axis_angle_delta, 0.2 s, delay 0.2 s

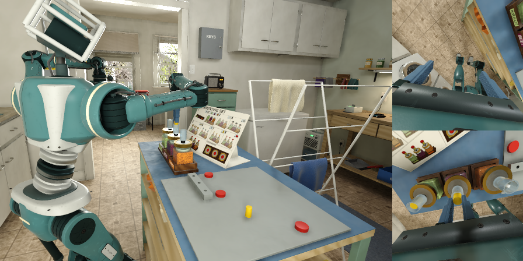R 518 -140 223, -1 1 -100, -64 -77 0, 20. L 352 221 288, 0 0 -100, 0 -100 0, 110. Base. Camera -436 -784 469, 85 46 -25, 49 -87 3

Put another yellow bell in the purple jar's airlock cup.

right position: 0.0 0.0 -1.1; rotation: 0.55 -0.67 -0.51 0.1; gripper: 0.0
left position: 0.0 0.0 0.0
base: 0.0 0.0 0.0
